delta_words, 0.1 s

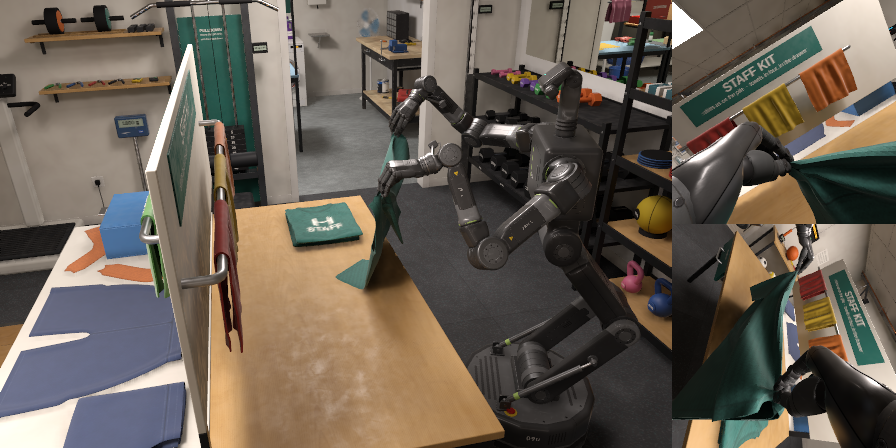R 226 644 2104, -46 88 8, -36 -10 -93, 0, tips 15 38 125, 21 51 126, 8 51 126, -12 47 122, -27 49 110. L 123 642 1523, -52 85 10, 85 51 11, 0, tips 13 -48 124, 22 -57 127, 3 -46 125, -12 -47 122, -28 -49 110. Base. Camera 1837, -2 44 90, 100 3 0

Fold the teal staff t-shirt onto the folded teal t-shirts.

R left 1t506545473i497474487m496487493r500500500l500500500 L left 1 tipaway 0t508458473i497530485m502511493r500500500l500500500 B490440535
